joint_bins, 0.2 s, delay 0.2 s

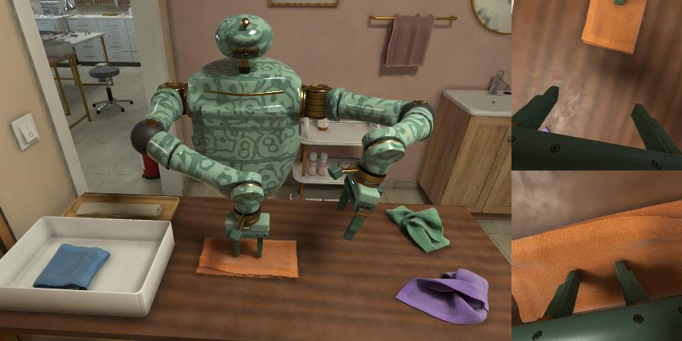R joints 101 1 -108 78 122 -86 100, 486 39 28, -1 0 -100, 0 -100 0, 50. L joints 106 59 -91 99 138 -102 -18, 498 280 160, 0 -26 -97, -100 -1 0, 100. Torso joints 296. Base. Camera 1153 99 686, -86 -5 -51, -6 100 0

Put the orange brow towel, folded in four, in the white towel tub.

128 128 128 129 128 128 128 115 128 128 128 128 128 128 128 232 128 128 128 128
